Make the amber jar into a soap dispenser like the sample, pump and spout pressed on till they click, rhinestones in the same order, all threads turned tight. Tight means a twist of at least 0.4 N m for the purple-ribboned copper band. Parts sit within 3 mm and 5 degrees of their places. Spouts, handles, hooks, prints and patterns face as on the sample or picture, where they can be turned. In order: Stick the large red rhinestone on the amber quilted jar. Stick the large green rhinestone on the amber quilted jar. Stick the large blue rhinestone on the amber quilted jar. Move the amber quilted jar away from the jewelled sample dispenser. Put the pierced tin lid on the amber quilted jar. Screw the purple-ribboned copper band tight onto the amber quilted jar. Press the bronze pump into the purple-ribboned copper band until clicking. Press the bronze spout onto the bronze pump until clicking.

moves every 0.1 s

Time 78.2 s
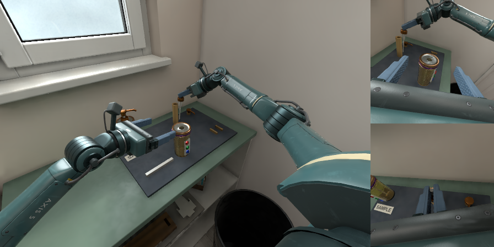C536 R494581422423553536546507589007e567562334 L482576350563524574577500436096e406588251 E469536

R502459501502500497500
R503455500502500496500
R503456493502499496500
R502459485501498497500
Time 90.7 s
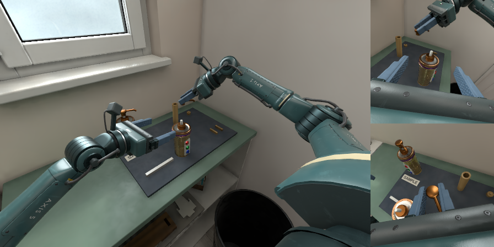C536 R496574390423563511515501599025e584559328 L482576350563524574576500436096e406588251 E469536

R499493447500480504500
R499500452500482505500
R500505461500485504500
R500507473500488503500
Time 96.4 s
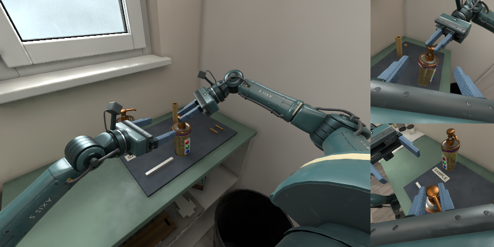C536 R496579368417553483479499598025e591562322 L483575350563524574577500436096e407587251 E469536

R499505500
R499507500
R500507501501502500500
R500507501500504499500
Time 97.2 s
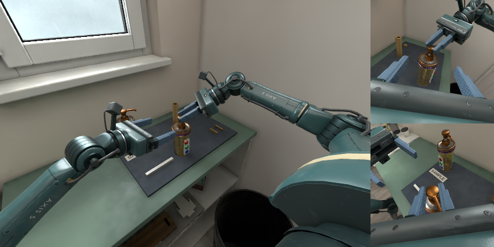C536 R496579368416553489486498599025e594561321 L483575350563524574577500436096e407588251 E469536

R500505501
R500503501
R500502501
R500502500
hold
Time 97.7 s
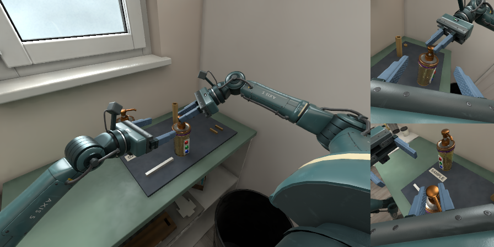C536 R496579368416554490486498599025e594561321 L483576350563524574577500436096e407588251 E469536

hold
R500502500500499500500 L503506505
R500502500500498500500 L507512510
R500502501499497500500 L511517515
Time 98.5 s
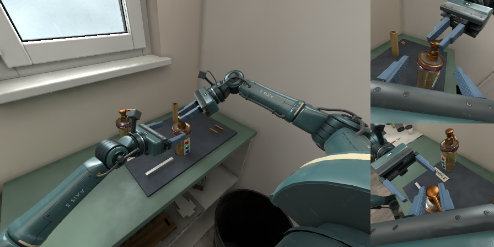C536 R496579368417553484480498598025e592562322 L491587361563524574576499435096e415588257 E469536

R499502500500498500500 L513515518
L513511517
L512508516
L510506514
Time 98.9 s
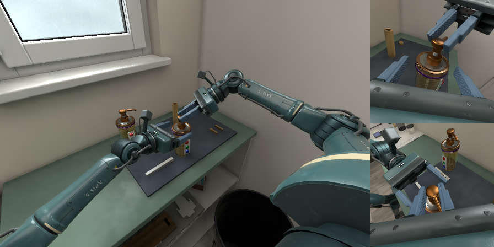C536 R496579368417554483479498598025e591562322 L496591368563524574576500435096e423587262 E469536

L508504511
L506503508
L504502505
L502501503
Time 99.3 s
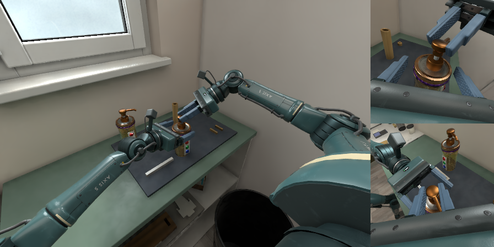C536 R496579368417554483479498598025e591562322 L499592371563524574576499435096e426585265 E469536

hold
hold
L500501500500500500460
L500501500500500500460
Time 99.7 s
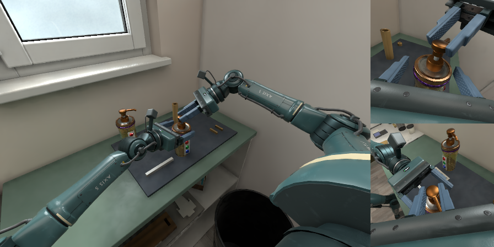C536 R496579368417554483479498598025e591562322 L499592371563524574576500435093e427585265 E469536

L500501500500500500460
L500500500500500500460
L500500500500500500460
L499500501500500500490
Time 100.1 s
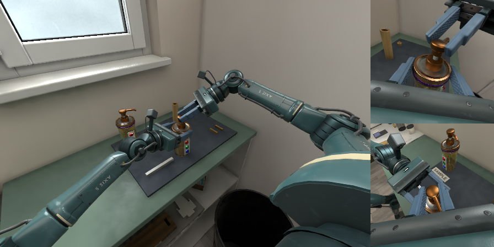C536 R496579368417554483479498598025e591562322 L499593371563524574576500435071e427585265 E469536

L499501501500500500490
L499502501500500500490
L499503501
L499504501
L499506501
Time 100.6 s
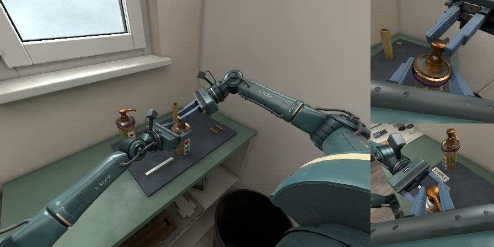C536 R496579368417554483479498598025e591562322 L499593371563523574576500435071e427585265 E469536

R500502501
L499507501
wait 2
R500501501 L499510501
R500499501 L499513501
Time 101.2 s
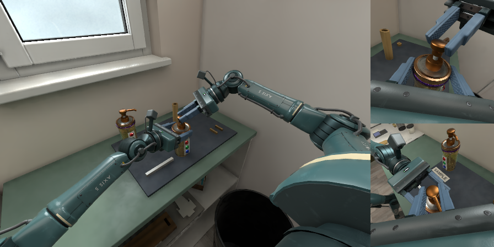C536 R496579368417554483479498598025e591562323 L499593371563523574576500435071e427585265 E469536

R500497502 L499516501
R500494502 L499519502
R500492502 L499521501
R501492501 L499523501
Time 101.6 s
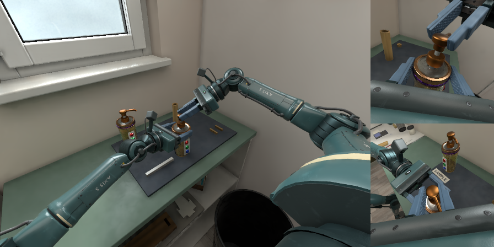C536 R496577368417554483479498598025e591562323 L499593371563521574576500435071e427585265 E469536

R500496502 L499524501
R500496502 L499525501
R500496503
R500496503
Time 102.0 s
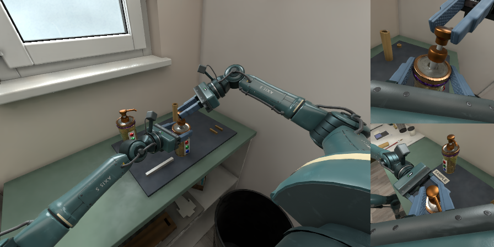C536 R496574369417554483479498598025e591561324 L499593372564520574576500435071e427586265 E469536

R499497503
R499498503
hold
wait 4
R500503504
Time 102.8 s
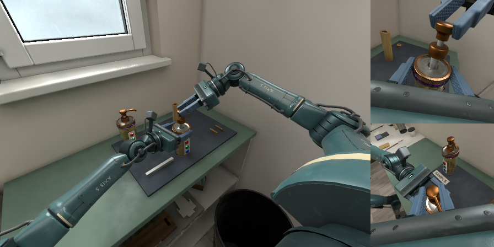C536 R496573369417554483479498598025e591561324 L499593372564520575576500435071e427586265 E469536

R500504505
hold
hold
hold
R500503503499501500500 L499523501
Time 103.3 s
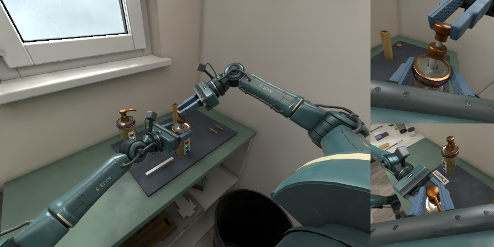C536 R496573369417554483479498598025e590561324 L499593372563520575576500435071e427586265 E469536

R500503503499503500500 L499520501
R500504503500504500500 L499516501
R501504502500504500500 L499512501
R500505501500503500500 L499509501
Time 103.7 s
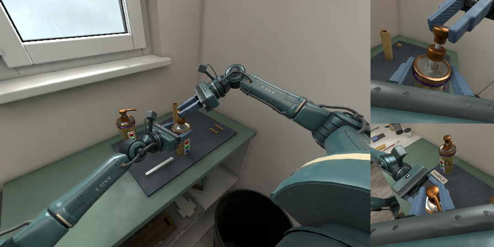C536 R496574369417554487484498599025e592561322 L499592371563521575576500435071e427586265 E469536

R500506501500502500500 L499506501
R500506501500502500500 L499504501
R500506501 L499503500
R500504500 L499503500
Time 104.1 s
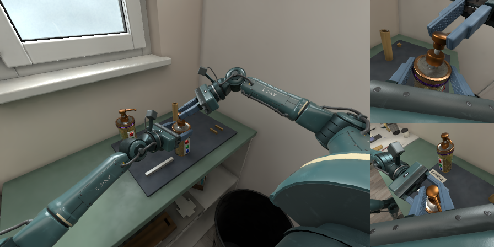C536 R496576369416554490486498599025e593561321 L499592371563522574576500435071e427585265 E469536

R500503500
R500502500
hold
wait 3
R500500499
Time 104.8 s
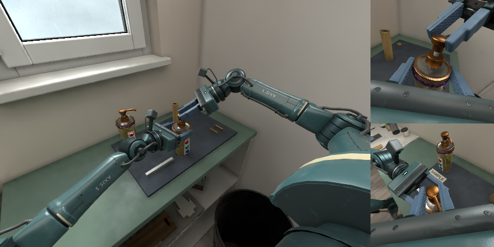C536 R496577369416554490486498599025e593561321 L499592371563522574576500435071e427585265 E469536

R500499498
R500499498
hold
hold
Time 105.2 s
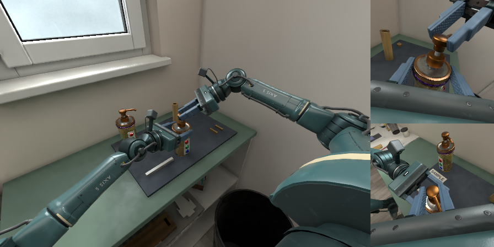C536 R496577368416554490487498599025e594561321 L499592371563522574576500435071e427585265 E469536

R499501499
R499503499
R499506498
R499507498
R499507499
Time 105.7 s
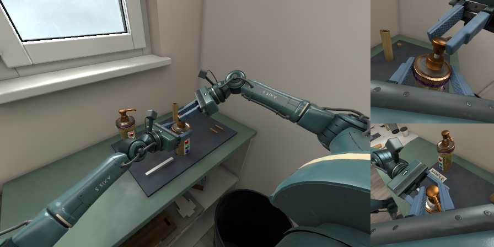C536 R496578368416554490487497599025e594561320 L499593371563522574576500435071e427585264 E469536

R499507499
R499508498499499500500
R499510499
R499513499
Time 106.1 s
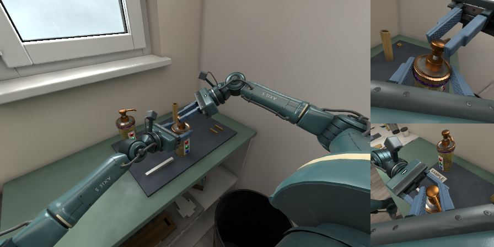C536 R496579368416553490486497599025e594561320 L499593371563521575576500435071e427586265 E469536

R500514499
R500517499
R500519499
R500522499
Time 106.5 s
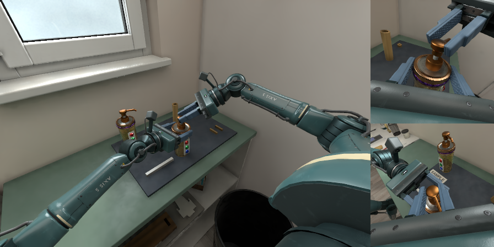C536 R496579369415551490486496599025e594562320 L499593371563521575576500435071e427586265 E469536

R500524499
R500526500
hold
R500502503500500500500 L500502502500500500500
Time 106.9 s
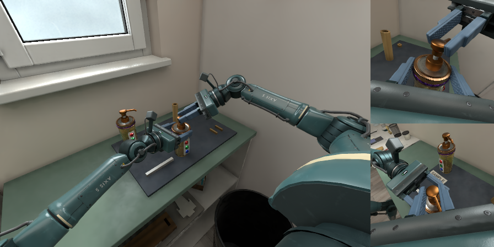C536 R495579369414549490486496599025e594562321 L499593371563521575576500435071e427586265 E469536

hold
hold
hold
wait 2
L500501501500500500500
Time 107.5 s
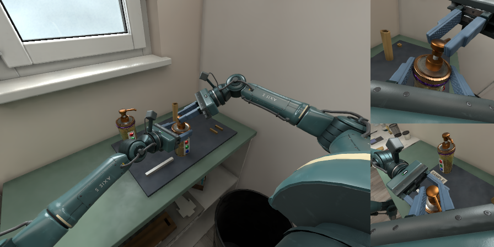C536 R495579368414550489486497599025e594562320 L499593371563521575576500435071e427586264 E469536

hold
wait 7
R500502501500500500517 L500501501500500500523
hold
R500502501
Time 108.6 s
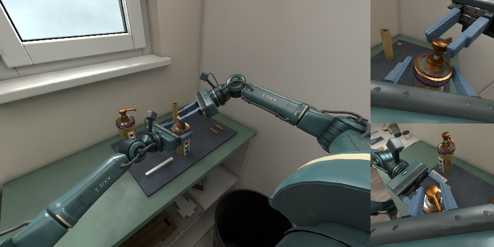C536 R496579368414550489486497599032e594562320 L499593371563522574576500435081e427586264 E469536

hold
hold
L500499500
R500498500 L499499498
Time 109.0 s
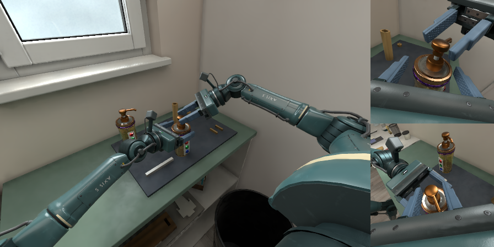C536 R496579368414550489486497599042e594562320 L499593371563521574576500435094e427585264 E469536

R500493500 L494498493
R501487500 L489497488
R505482501 L485494483
R510479502 L483491479
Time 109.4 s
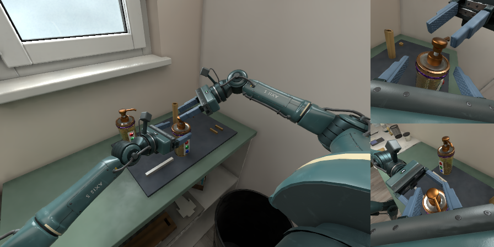C536 R496574368414550489486497599042e595561320 L495591366563521575576500435094e421588260 E469536

R518478503 L480488475
R524477504 L478485472
R529477504 L476482471
R531478504 L477482472
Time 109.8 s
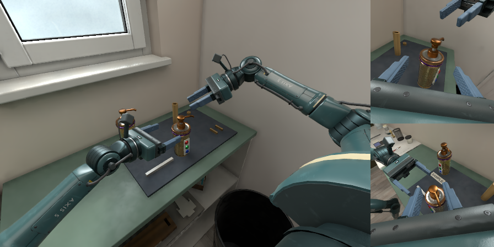C536 R506565370414549490486496599042e599556318 L485585355563521575577500436094e411591251 E469536

R529481504 L479484475
R524484503 L482486478
R516489502 L488490484
R510493501 L493493491
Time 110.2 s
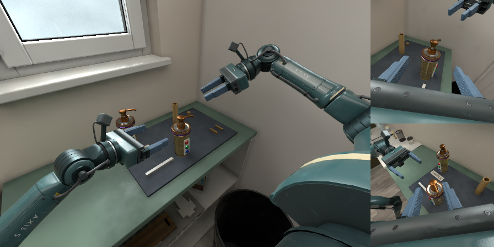C536 R517558371414549489486497599042e602552315 L477579345563521575577500436094e403591244 E469536

L497497496
hold
hold
R500500500
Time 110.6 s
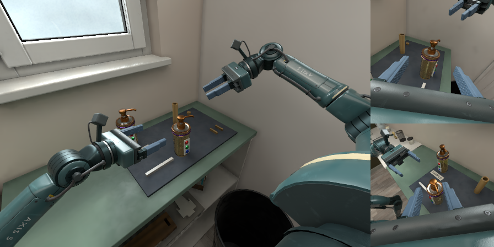C536 R518557371414549489486497599042e602552315 L476578344563521575576500435094e402590243 E469536

hold
hold
hold
hold
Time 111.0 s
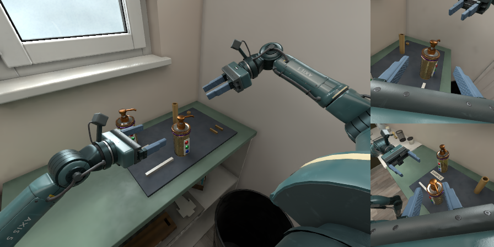C536 R518557371414549489486497599042e602552315 L476578344563521575576500435094e402590243 E469536

hold
hold
hold
hold
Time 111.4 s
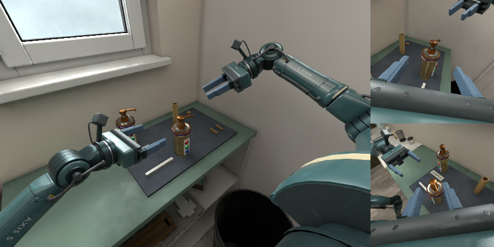C536 R518557371414549489486497599042e602552315 L476578344563521575576500435094e402590243 E469536

done
